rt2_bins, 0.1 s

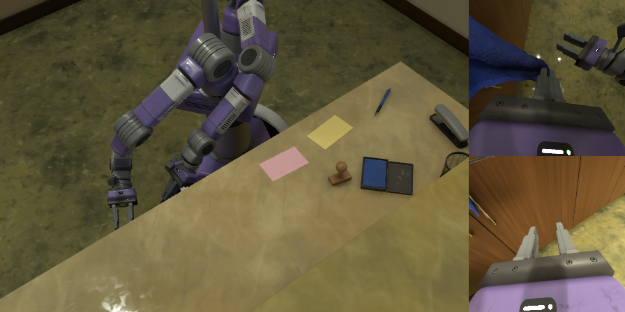R -199 -543 507, 37 -87 -31, -92 -39 0, 37. L -61 -454 610, -42 -52 -74, -78 63 0, 4. Camera 567 -1458 2199, -23 59 -77, 95 30 -5

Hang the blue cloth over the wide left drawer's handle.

0 128 128 128 128 128 128 153 128 127 125 128 128 128 255
